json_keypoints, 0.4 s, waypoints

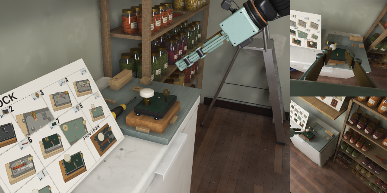R 840 534 252, 76 1 -65, 1 -100 0, 60. Camera 592 1430 559, 37 -82 -43, -91 -41 0
{"arm": {"points": [748.6, 532.7, 329.7, 839.5, 573.8, 251.9, 840.4, 493.8, 251.8]}}

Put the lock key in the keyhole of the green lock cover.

{"done": true}
